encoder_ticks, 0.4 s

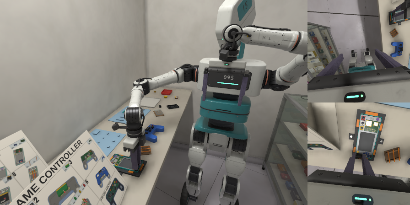R joints 77 44 -81 69 -99 86 -70, 561 -334 45, 0 0 -100, -100 -9 0, 25. L joints 125 10 -89 87 124 -98 80, 373 -15 348, 0 0 -100, 0 -100 0, 128. Torso joints 404. Base. Camera 1087 -6 611, -84 -38 -38, -41 91 -1
2921,2550,1126,2837,926,3028,1246,25,3469,2156,1030,3034,3461,935,2955,128,404,0,0,2048

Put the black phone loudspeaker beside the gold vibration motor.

2907,2545,1122,2828,921,3012,1244,23,3469,2156,1030,3034,3461,935,2955,128,404,0,0,2048
